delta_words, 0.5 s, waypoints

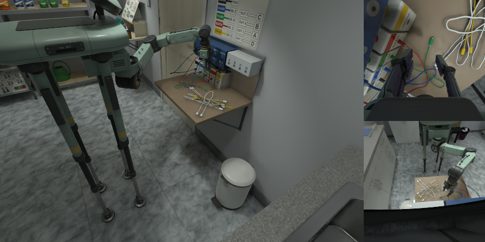R 184 530 1237, 14 99 6, -42 12 -90, 48. Base. Camera 1495, 2 63 78, 100 -2 0

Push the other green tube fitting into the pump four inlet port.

R right 1 down 87 near 2 tipnear 4 cw 20 tipleft 6
